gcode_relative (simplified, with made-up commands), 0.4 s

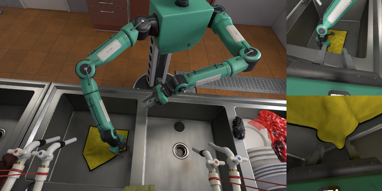R 598 -511 46, 30 30 -90, -71 71 0, 56. L 471 -345 363, -1 -82 -58, -94 21 -28, 40. Camera 875 -512 1089, -52 20 -83, 30 95 4

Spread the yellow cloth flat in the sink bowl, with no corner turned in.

T1 G91 G1 X-0.5 Y10.3 Z6.6 A0.1 B0.1 C0.0 S0.0
